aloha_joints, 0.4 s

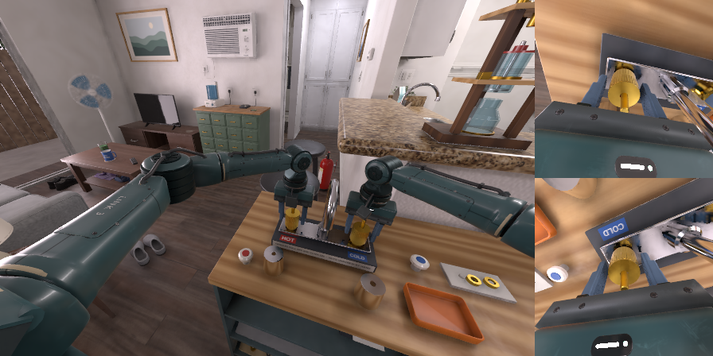R joints 87 20 -90 66 88 -87 -124, 567 -106 78, 0 1 -100, 15 99 1, 58. L joints 89 18 -94 66 91 -85 47, 566 94 78, 0 -1 -100, -1 -100 1, 58. Torso joints 323. Base. Camera 115 29 495, 81 27 -51, 32 -95 0
[1.548, 0.309, -1.644, 1.145, 1.590, -1.484, 0.825, 0.52, 1.510, 0.341, -1.577, 1.160, 1.538, -1.516, -2.170, 0.53, 0.323, 0.000, 0.000, 0.000]

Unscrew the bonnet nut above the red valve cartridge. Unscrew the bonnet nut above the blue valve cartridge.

[1.546, 0.304, -1.644, 1.139, 1.587, -1.489, -0.146, 0.52, 1.508, 0.341, -1.571, 1.163, 1.530, -1.521, -1.194, 0.53, 0.324, 0.000, 0.000, 0.000]
